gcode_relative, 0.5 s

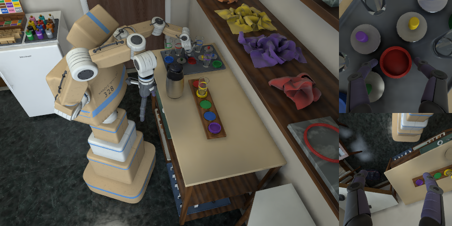R 368 -180 432, 0 0 -100, 0 100 0, 126, tips 0 -74 146, 0 74 147. L 397 714 22, 17 40 -90, 92 -39 0, 84, tips 0 51 146, 0 -50 147. Base. Camera 636 -809 1205, -17 61 -77, 96 28 2

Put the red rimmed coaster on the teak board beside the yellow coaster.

T2 G91 G1 X0.0 Y0.0 Z0.0 A0.0 B0.0 C0.0 S71.4
T2 M100 (thumb) 0.0 -3.1 0.0
T2 M100 (index) 0.0 8.1 0.0
